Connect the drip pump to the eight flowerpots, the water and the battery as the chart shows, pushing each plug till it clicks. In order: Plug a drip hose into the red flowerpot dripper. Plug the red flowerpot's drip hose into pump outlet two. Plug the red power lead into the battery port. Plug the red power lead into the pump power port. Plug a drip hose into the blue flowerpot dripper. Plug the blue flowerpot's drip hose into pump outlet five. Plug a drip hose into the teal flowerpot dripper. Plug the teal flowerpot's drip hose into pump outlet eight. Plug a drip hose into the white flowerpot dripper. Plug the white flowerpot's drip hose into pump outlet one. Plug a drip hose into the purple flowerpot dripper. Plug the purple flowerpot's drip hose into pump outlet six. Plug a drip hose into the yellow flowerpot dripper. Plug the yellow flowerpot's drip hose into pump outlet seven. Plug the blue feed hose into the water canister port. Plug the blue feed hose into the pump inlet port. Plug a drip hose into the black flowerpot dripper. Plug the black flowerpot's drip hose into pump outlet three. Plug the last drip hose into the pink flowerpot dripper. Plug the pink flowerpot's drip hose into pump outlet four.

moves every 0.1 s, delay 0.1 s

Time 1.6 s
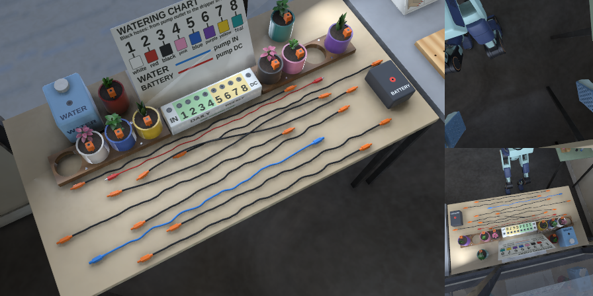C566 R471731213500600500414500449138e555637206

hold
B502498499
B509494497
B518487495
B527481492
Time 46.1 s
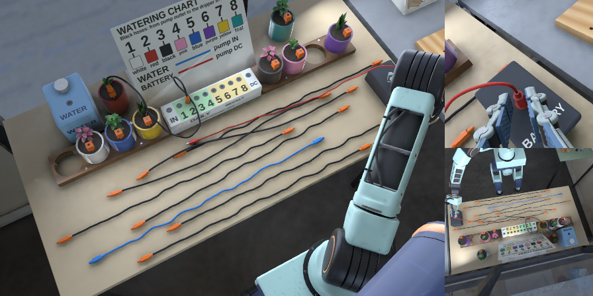C566 R638777429507571570600500491021e588657351

R500480494
R499466486
R498458475500500501500
R492464464500500501504
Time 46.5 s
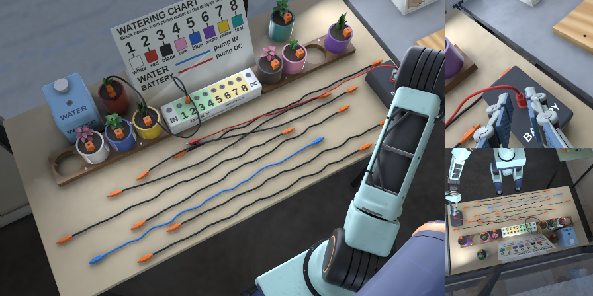C566 R637766425507571570600499490021e587650347

R484482453
R470493453500499500500
R455491464500496500500
R446489477500487501500
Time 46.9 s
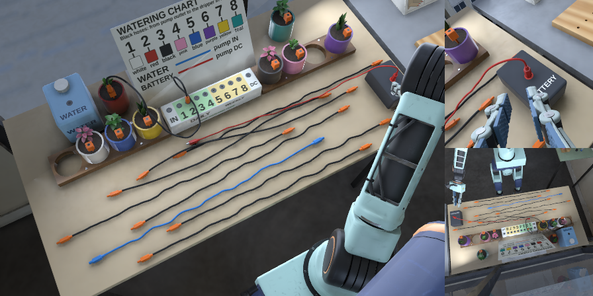C566 R628758406506570571600500491025e582636337

R448492487499475501500
R454495492498464500500
R461496495498458500500e510507504
R465496497497456500500
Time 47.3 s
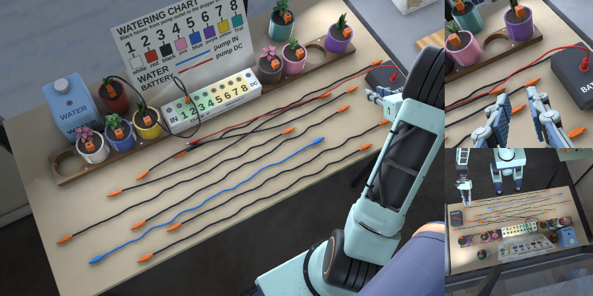C566 R607754401479571567595499531025e580630331

R467497498496454499500
R467497498496455497500
R466498498496455496500
R465498499497456495500
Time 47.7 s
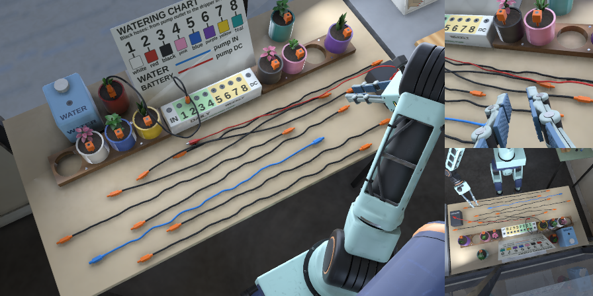C566 R592752400446576537555499583025e582635336

R464498500498456494500
R463498500499457493500
R462498500500458492500
R461499500502457491500e465510512
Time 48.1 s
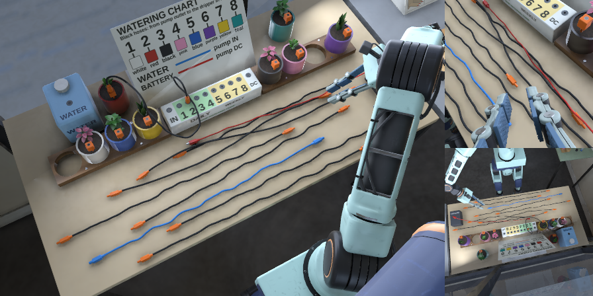C566 R577751400443582495491499600025e575642344

R461500499504458491500
R460500498506457491500
R460501497508457491500
R462502496509459491500
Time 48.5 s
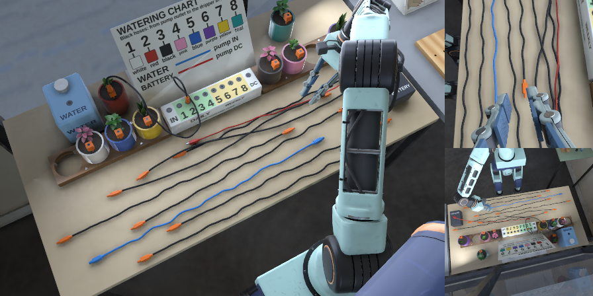C566 R559751400468590472433499574025e559645348

R461502495511458493500
R462503494513458495500
R463504494515459496500
R466505494515460498500
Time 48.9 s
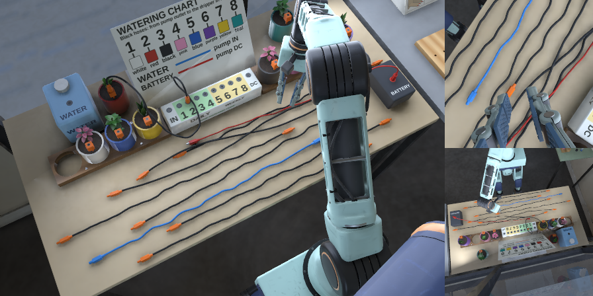C566 R542752398495597477402499519025e544639341

R465505493516458501500
R467506493516459504500
R469506493516461507500
R470507494515461510500
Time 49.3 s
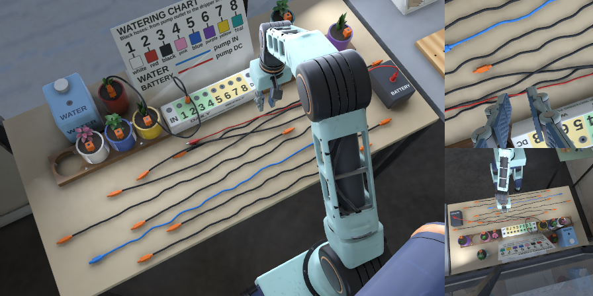C566 R527755395500600501410500457025e539629329

R471508494514460512500
R472510495512460515500
R474510497510462517500
R474511498508462519500
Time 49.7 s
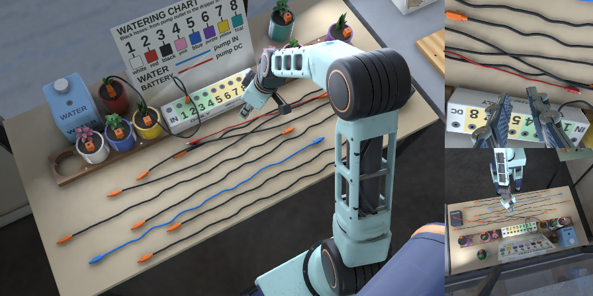C566 R514759392476596514450500413025e550625327

R474512499505462521500
R471514500502461523500
R469517501499463524500
R464524499497467521500
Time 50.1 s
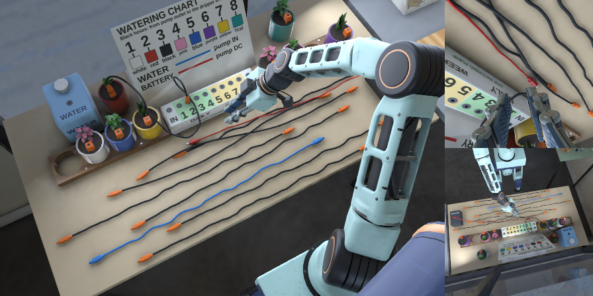C566 R502764392446584497505500400025e576640342

R460533496497475516500
R463537493497485510500
R474532492
R486521494
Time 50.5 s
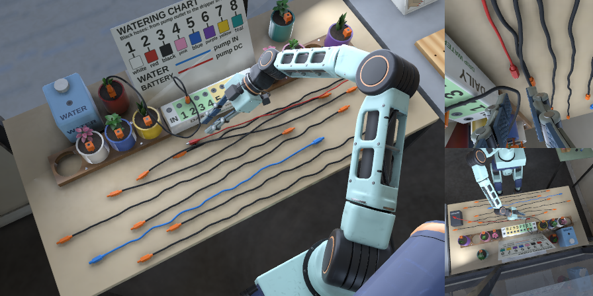C566 R487778390435571474537500407025e579670359

R495510497
hold
hold
R500499500500500500500
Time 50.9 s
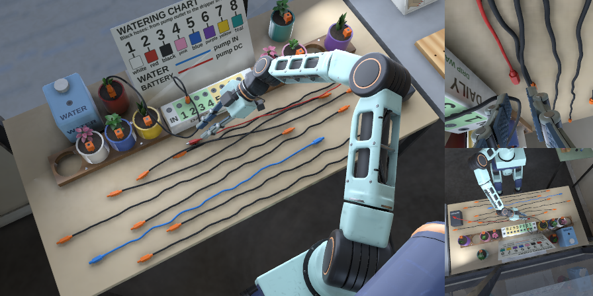C566 R484782389434571475537501407025e577674361

hold
hold
R487504496500501500475
R474508491
R468510488500501500500
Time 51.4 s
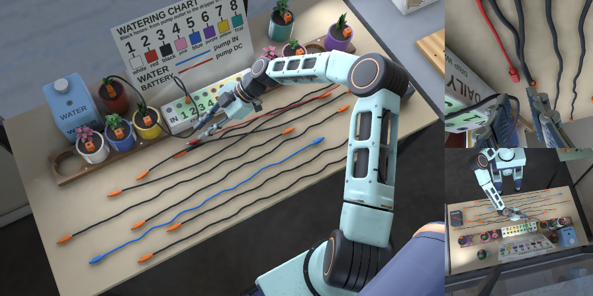C566 R481783388434571475536501407025e576675361

R469511488
R474515490
R480519493
R488518495e488514504
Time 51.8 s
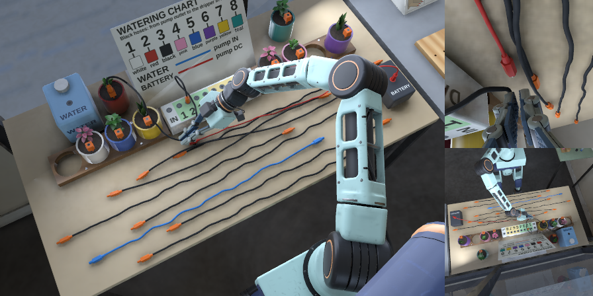C566 R468789383434571475536500407000e568679363

R494514498e493509502
R498509499
R499505499500500500524
hold
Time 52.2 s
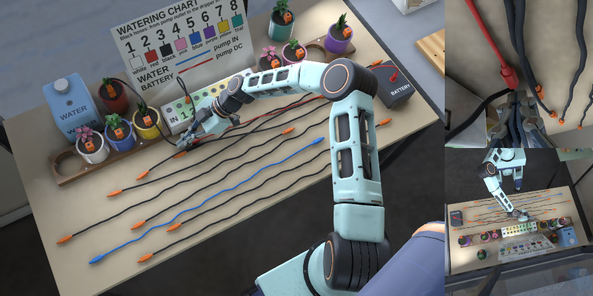C566 R466794383434571476535501406000e564683364

R499503500
hold
hold
hold
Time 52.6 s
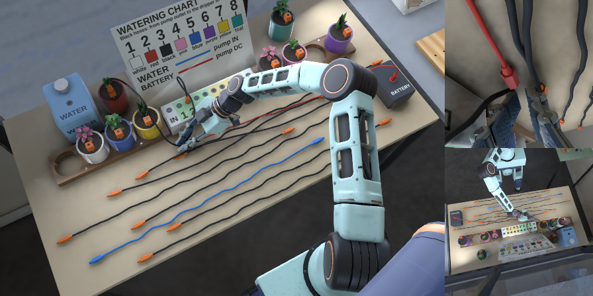C566 R466794383434571476535501406022e564684364

R500503499
hold
R503503500
R513503504
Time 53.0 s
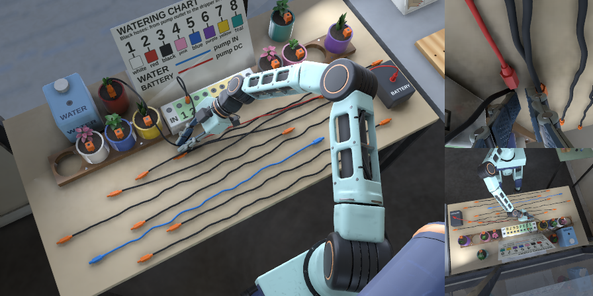C566 R466794383434571476535501407022e564684364

R523503509
R528503512
R526504511
R518504508
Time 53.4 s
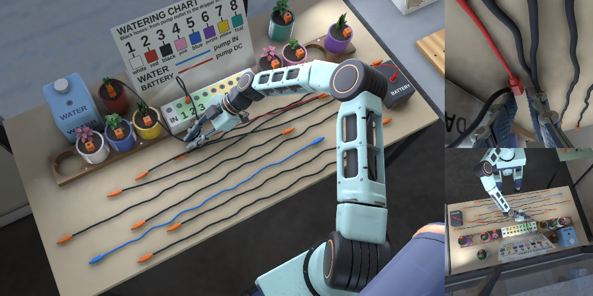C566 R474793386433570475536501407023e569684364

R510505505
hold
R504505503500501499476
hold
